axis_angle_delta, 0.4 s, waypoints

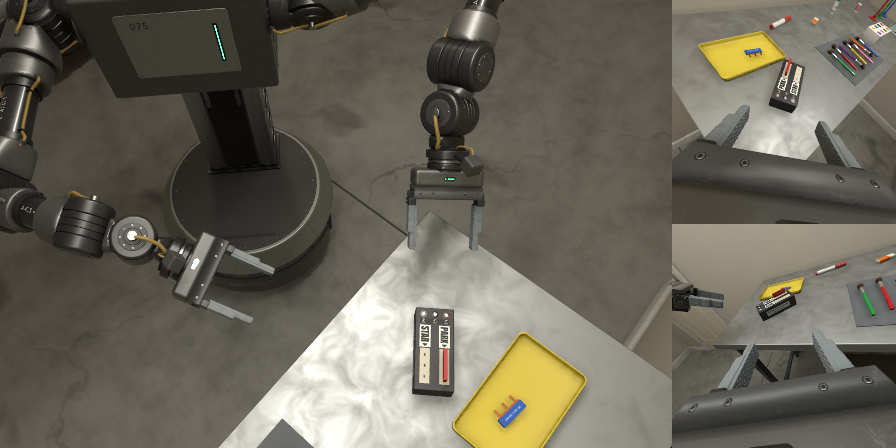R 648 137 113, 38 87 -33, 90 -43 -11, 76. L 586 448 122, 79 -10 -61, -7 -99 8, 92. Camera 1009 270 1026, -46 0 -89, 7 100 -3

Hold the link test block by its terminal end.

right position: 6.3 8.7 -0.6; rotation: -0.05 -0.33 -0.94 20.7
left position: 9.9 -1.7 -4.6; rotation: 0.67 -0.14 -0.73 7.1
